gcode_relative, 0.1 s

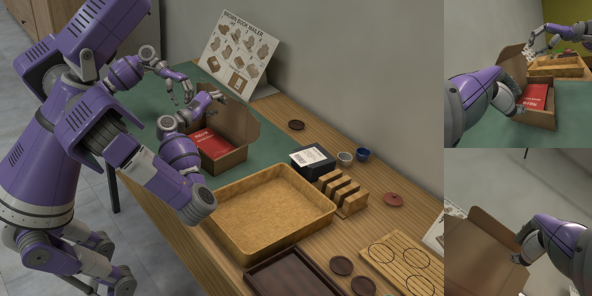R 519 -49 1045, 86 7 -50, 49 11 87, 27, tips 15 26 124, 21 67 126, 4 68 125, -12 68 122. L 505 169 954, -8 -52 -85, -62 69 -37, 26, tips 15 -26 125, 21 -67 126, 4 -67 125, -12 -68 122. Base. Camera -261 -1156 1894, 47 64 -60, 82 -57 4

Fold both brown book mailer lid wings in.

T1 G91 G1 X-2.1 Y-9.6 Z-4.5 A-0.6 B3.9 C0.4 S27.1
T2 G91 G1 X2.7 Y4.3 Z5.3 A-2.1 B2.0 C2.4 S26.3
